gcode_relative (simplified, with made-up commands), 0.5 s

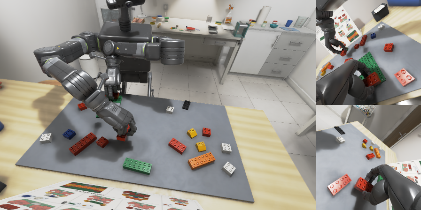R 621 65 73, 0 0 -100, 21 98 0, 27, tips 15 25 124, 24 67 125, 7 67 125, -10 43 56, -22 41 51. L 364 -46 36, -1 -1 -100, -100 -2 1, 25, tips 13 -26 124, 23 -66 124, 5 -66 123, -10 -43 56, -22 -42 51. Base. Camera 965 172 525, -74 3 -68, -1 100 5

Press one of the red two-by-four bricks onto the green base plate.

T1 G91 G1 X1.3 Y-0.8 Z-0.9 A0.0 B0.0 C0.0 S12.0
T1 M100 (thumb) -0.8 -4.2 1.2
T1 M100 (index) 0.2 3.0 0.2
T1 M100 (middle) 0.3 1.9 0.9
T2 G91 G1 X0.6 Y-0.4 Z19.4 A0.3 B-1.4 C0.0 S30.6
T2 M100 (thumb) -7.2 46.8 20.2
T2 M100 (index) 2.7 -22.9 7.1
T2 M100 (middle) 0.5 -21.0 7.2
